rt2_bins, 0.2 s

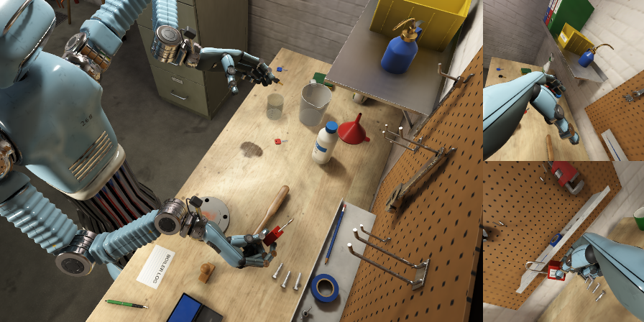R 653 15 1208, 49 85 -18, 83 -52 -22, 0, tips 18 70 126, 16 105 128, 7 69 78, -10 64 58, -22 63 51. L 441 334 1363, 83 -43 -35, -35 -90 28, 108, tips 16 -23 126, 25 -155 127, 7 -155 127, -11 -156 122, -28 -156 103. Camera 729 -253 2012, -26 47 -85, 88 48 0

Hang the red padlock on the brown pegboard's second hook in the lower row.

0 148 136 159 156 119 128 255 128 128 128 128 128 128 128 128 128 128 128 128 128 128 128 128 128 128 128 128 128 0 128 128 128 128 128 128 128 128 128 128 128 128 128 128 128
